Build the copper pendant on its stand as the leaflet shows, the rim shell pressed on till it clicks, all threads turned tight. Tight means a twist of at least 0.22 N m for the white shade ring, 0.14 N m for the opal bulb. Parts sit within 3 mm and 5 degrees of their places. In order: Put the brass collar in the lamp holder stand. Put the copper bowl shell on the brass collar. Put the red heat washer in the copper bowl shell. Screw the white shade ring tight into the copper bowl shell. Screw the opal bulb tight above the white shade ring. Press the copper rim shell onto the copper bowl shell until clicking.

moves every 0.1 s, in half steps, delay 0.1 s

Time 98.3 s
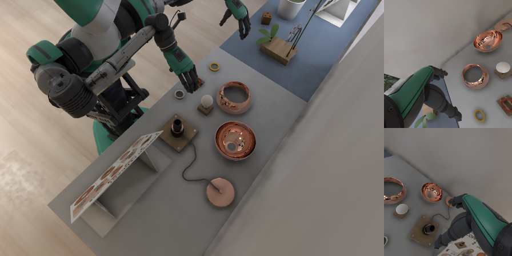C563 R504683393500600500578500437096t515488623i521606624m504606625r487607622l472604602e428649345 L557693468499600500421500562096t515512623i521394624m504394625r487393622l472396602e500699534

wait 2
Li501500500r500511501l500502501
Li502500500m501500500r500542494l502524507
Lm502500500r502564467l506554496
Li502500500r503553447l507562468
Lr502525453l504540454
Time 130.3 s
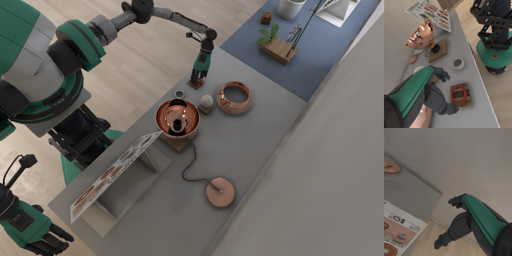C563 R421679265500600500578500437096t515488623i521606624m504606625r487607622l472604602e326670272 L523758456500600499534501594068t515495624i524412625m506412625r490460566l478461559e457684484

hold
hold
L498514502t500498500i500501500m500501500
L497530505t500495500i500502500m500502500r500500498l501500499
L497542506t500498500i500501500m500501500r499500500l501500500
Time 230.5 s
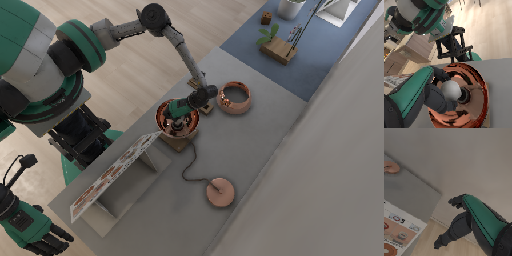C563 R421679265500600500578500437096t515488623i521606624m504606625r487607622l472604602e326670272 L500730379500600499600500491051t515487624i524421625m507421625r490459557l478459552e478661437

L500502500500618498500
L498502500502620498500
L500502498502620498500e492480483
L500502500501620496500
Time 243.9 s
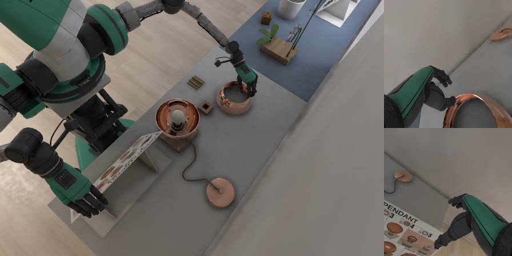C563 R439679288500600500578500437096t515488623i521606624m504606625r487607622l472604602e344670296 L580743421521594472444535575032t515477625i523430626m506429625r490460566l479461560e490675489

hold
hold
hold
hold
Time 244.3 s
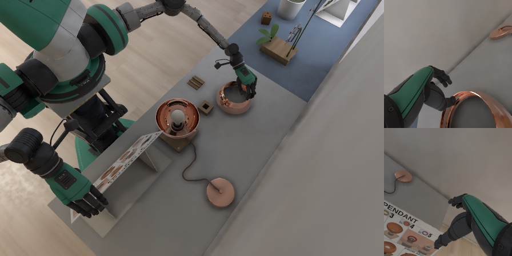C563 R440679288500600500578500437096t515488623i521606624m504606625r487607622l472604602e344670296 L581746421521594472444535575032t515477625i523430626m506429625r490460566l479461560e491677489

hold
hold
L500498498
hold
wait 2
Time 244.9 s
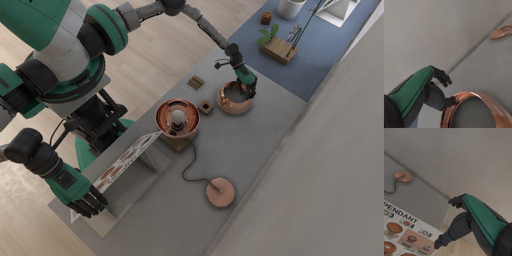C563 R439679288500600500578500437096t515488623i521606624m504606625r487607622l472604602e344670296 L581746421521594472444535575032t515477625i523430626m506429625r490460566l479461560e491677489

L506516497t500498500i500503500m500503500
L511536492t501494499i500503499m500502499r500500499l500500499
L514552488t500498500i500502500m500502500r499500500e521518463
L516552486e522512455
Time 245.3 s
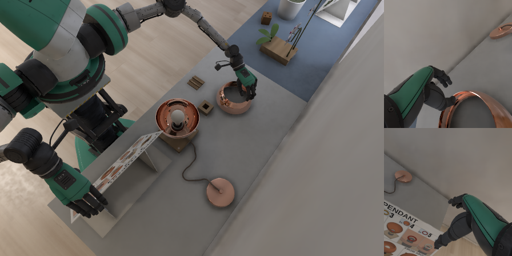C563 R439679288500600500578500437096t515488623i521606624m504606625r487607622l472604602e344670296 L582749420521594472444535575029t515475624i523432625m506431625r490460566l479461560e492678487

L514546486500500500500e519504451
L509536489e518498453
L505518493l501500500e512496468
Le504498487
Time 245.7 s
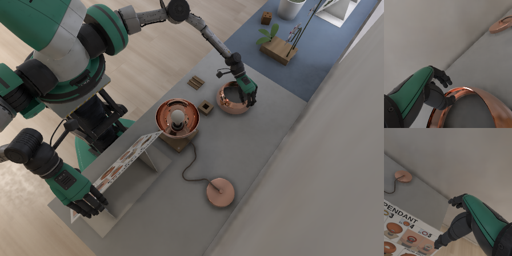C563 R440679288500600500578500437096t515488623i521606624m504606625r487607622l472604602e344670296 L584758417520594472444535575027t515474625i523432626m506432625r490460566l478461559e496680477

L500500500
Lt500497500i500504500m500503500
Lt500494500i500506500m500505500
Lr501500500
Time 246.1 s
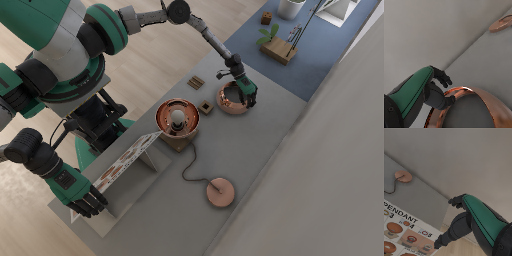C563 R439679288500600500578500437096t515488623i521606624m504606625r487607622l472604602e344670296 L585759417521594472444535575027t515474625i523433626m506432625r490460566l479461559e497680476

Lt500495500i500506500m500505500
Lt500495500i500506500m500505500
Lt500495500i500506500m500505500
Lt500495500i500506500m500505500
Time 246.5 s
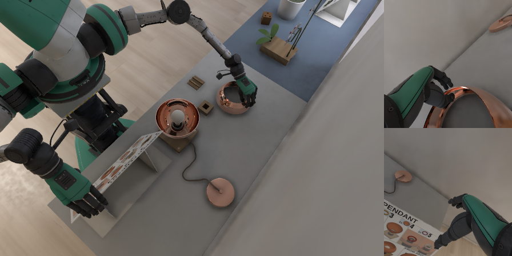C563 R439679288500600500578500437096t515488623i521606624m504606625r487607622l472604602e344670296 L585759417521594472444535575013t515467625i523440626m506439625r490460566l479461559e497680476

Lt500495500i500506500m500505500
Lt500495500i500506500m500505500
Lt500494500m500505500
Lt500498499m500503500
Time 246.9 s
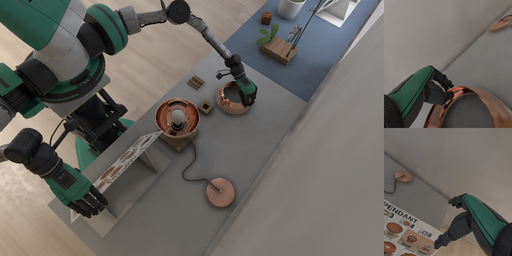C563 R439679288500600500578500437096t515488623i521606624m504606625r487607622l472604602e344670296 L585759417521594472444535575002t515462625i524447626m506445625r491460566l479461559e497680476

Lt501482492i498511495m500507496r500500499l500500499
Lt504466482i495518491m499514491r500500497l500500498
Lt506456472i493524487m498519487l500500497
Lt506457474i492522488m499517489r499500497
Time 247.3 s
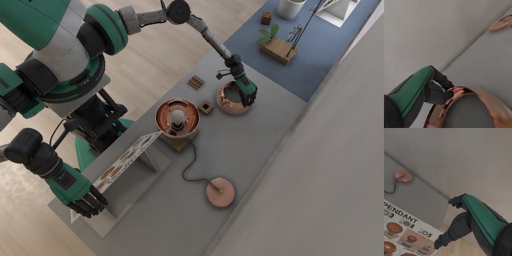C563 R439679288500600500578500437096t515488623i521606624m504606625r487607622l472604602e344670296 L585759417521594472444535575000t515461624i525449626m506448624r491460565l479461558e497680476

Lr499500497l501499497
Li493522488
L500494500r500500497l501499498
L500484500r500499497l500500498
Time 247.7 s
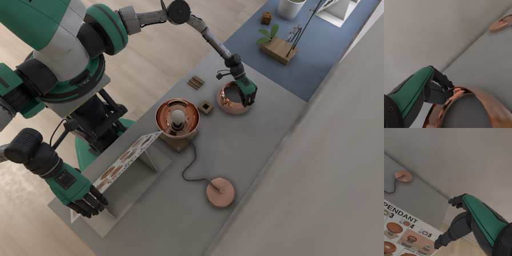C563 R439679288500600500578500437096t515488623i521606624m504606625r487607622l472604602e344670296 L585759417521594472444535575000t515460624i524449625m505448624r490460561l479460555e497680476

L500468500
L500454500r500499497l500500498
L498448500
L498452502
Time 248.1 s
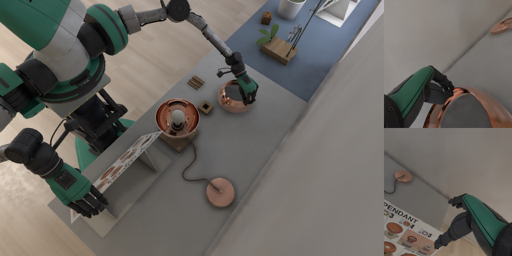C563 R440679288500600500578500437096t515488623i521606624m504606625r487607622l472604602e344670296 L585754417521594471444535575000t515460624i524449625m505448624r490459558l479460553e496677477

L498464502t507458473i493523488r500499498l500499499
L500480500
hold
hold
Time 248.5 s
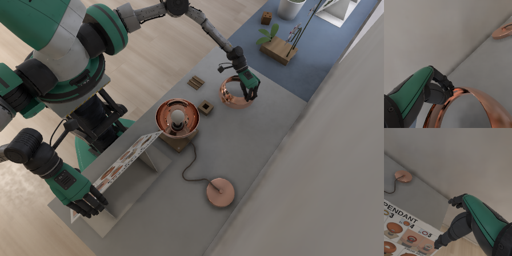C563 R439679288500600500578500437096t515488623i521606624m504606625r487607622l472604602e344670296 L585747417521593471444535575000t515460624i524449626m505448624r490458556l478459551e495672478

hold
L487484492502502502500
L471470482502506502500
L453450468500510500500
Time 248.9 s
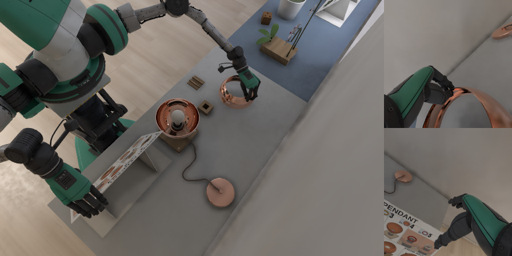C563 R440680288500600500578500437096t515488623i521606624m504606625r487607622l472604602e344670296 L584747417520594472444535575000t515460624i524449626m505448624r490458556l478459551e495671478

L440440462500512500500
L433428455502512502500
L429426453502514502500
L429426451502514502500
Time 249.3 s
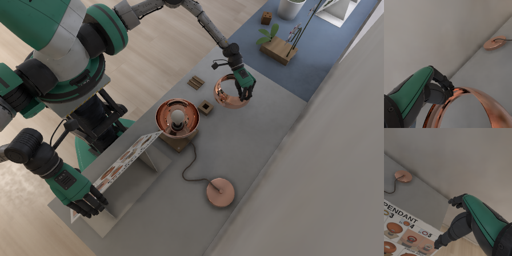C563 R440679288500600500578500437096t515488623i521606624m504606625r487607622l472604602e344670296 L573736409519594470450535579000t515460624i524449626m505448624r490458556l478459551e490661482

L427428454502516502500
L429426451502516502500
L429426451500514502500
L429428451501514504500
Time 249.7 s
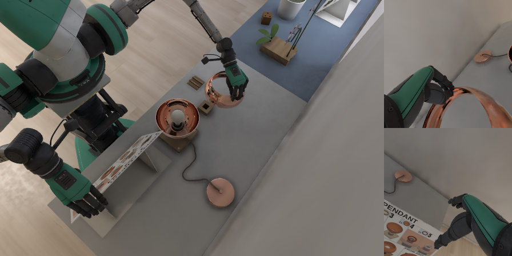C563 R440679288500600500578500437096t515488623i521606624m504606625r487607622l472604602e344670296 L559721400516594469458535584000t515460624i524449626m505448624r490458556l478459551e484649482

L427428452503516504500
L425432452502516502500
L422438450502516502500
L418454445502516502500
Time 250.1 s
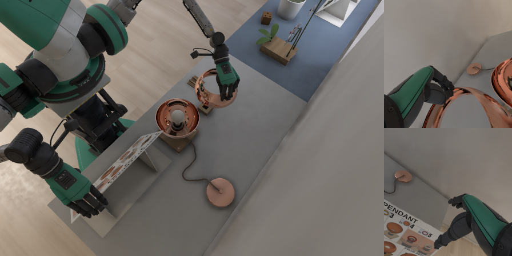C563 R440679288500600500578500437096t515488623i521606624m504606625r487607622l472604602e344670296 L545707390511594468466534588000t515460624i524449626m505448624r490458556l478459551e477637479

L413472442502516502500i493524487m499517490r500499500l500499500e482480490
L411498440500516502500e495494495
L411516442500516502500
L413530442500514502500
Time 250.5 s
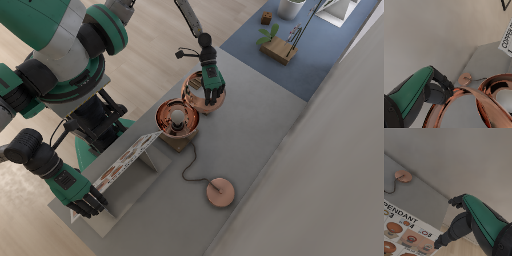C563 R439680288500600500578500437096t515488623i521606624m504606625r487607622l472604602e344670296 L528701378507594468475533591000t515460624i524449626m506448624r490457556l478458551e473633477

L415534443502514500500
L418536447500514500500
L424532450500512500500
L442526462500510502500
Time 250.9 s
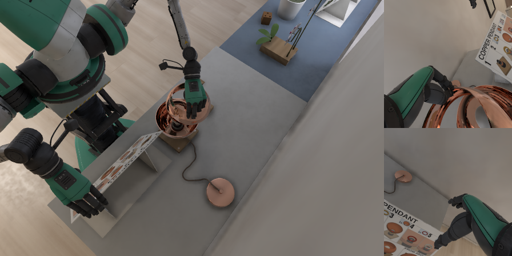C563 R439679288500600500578500437096t515488623i521606624m504606625r487607622l472604602e344670296 L511708367504595468485533593000t515460624i523449626m506448624r490457556l478458551e476633473

L462516475
L480506489500504500500
hold
hold
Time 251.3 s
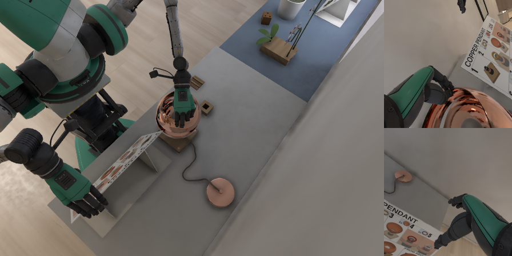C563 R440680288500600500578500437096t515488623i521606624m504606625r487607622l472604602e344670296 L502712361502595467489533594000t515460624i523449626m506448624r490457556l478458551e479635470

hold
hold
L496508499
L494516497
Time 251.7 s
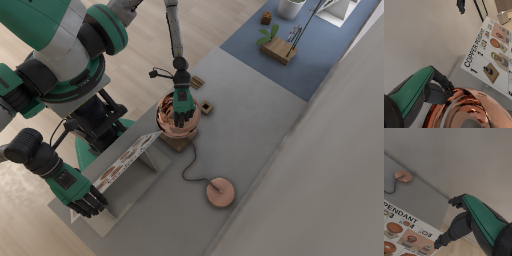C563 R439679288500600500578500437096t515488623i521606624m504606625r487607622l472604602e344670296 L502712361502594467489533594000t515460624i523449626m506448624r490457556l478458551e479635470

L494518499
L498516500
L498514500
L500512500
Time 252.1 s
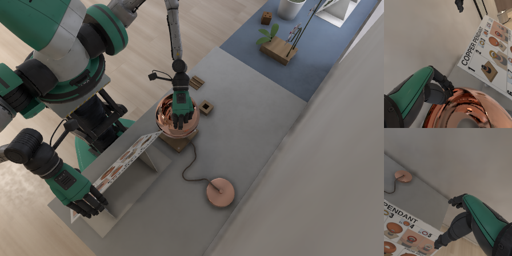C563 R439679288500600500578500437096t515488623i521606624m504606625r487607622l472604602e344670296 L501716360502594467489533594000t515460624i523449626m506448624r490457556l478458551e481637470

L500506500
hold
hold
hold
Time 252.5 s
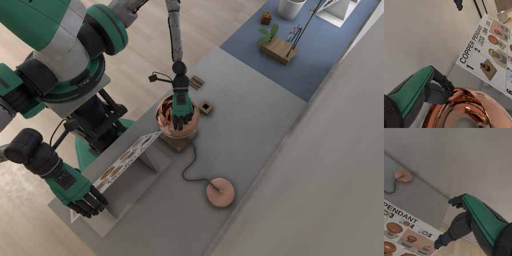C563 R439679288500600500578500437096t515488623i521606624m504606625r487607622l472604602e344670296 L501718360502594467489533594000t515460624i523449626m506448624r490457556l478458551e482639470

Lt503477490i497513495m499509496
L500500500t501500500i500501500m500501500
Lt500501500i499499500m500499500
Lt500501500i499497500m500498500
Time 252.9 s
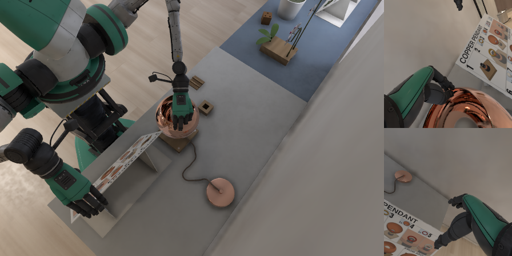C563 R439679288500600500578500437096t515488623i521606624m504606625r487607622l472604602e344670296 L501718360502594467489533594000t515462625i525449626m506448625r490457556l478458551e482639470

Lt500500499i500497500m500497500
Lt500501499i501493501m500497500
Lt500507499i501489498m500491500r500502503l501502502
Lt500514499i500478497m500487500r500503504l500501503
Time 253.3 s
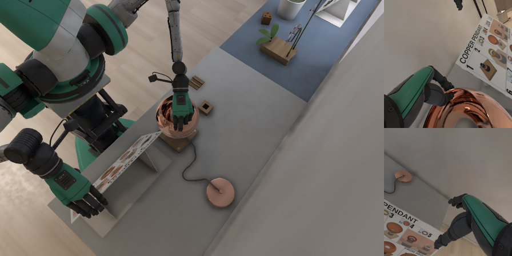C563 R439679288500600500578500437096t515488623i521606624m504606625r487607622l472604602e344670296 L501718360502595467489533594003t515464624i523447626m506444625r490457556l478458551e482639469

Lt500511500i500482498r500502506l501502506
Lt500506501i500491500l500500504
hold
Lt500499500r500500502l500500502
